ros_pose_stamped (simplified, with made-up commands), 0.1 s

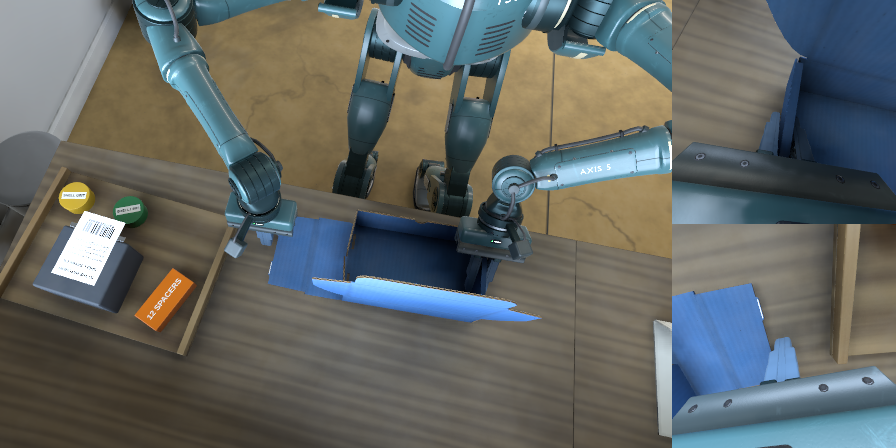R 502 -266 13, 10 -1 -99, 4 -100 1, 0. L 516 122 26, 62 2 -78, 2 -100 -1, 13. Base. Camera 758 -103 828, -35 -5 -93, -19 98 2
right_pose: {position: {x: 0.5021, y: -0.2661, z: 0.0129}, orientation: {x: 0.999, y: 0.018, z: 0.050, w: 0.005}}
right_gripper: {position: 0.0000}
left_pose: {position: {x: 0.5156, y: 0.1220, z: 0.0259}, orientation: {x: -0.944, y: -0.009, z: -0.330, w: 0.008}}
left_gripper: {position: 0.0135}
base: {forward: 0.0000, left: 0.0000, turn_left: 0.000}

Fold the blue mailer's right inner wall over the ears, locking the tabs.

right_pose: {position: {x: 0.5032, y: -0.2651, z: 0.0090}, orientation: {x: 0.998, y: 0.018, z: 0.052, w: 0.004}}
left_pose: {position: {x: 0.5163, y: 0.1222, z: 0.0245}, orientation: {x: -0.944, y: -0.010, z: -0.330, w: 0.009}}
left_gripper: {position: 0.0134}
